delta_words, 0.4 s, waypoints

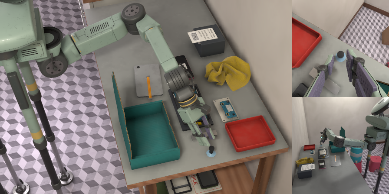R 157 1232 934, 41 82 -40, -70 0 -72, 28. Base. Camera 1303, -3 73 68, 100 5 0

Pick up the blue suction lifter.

R right 5 down 8 near 5 open 3 B499500500
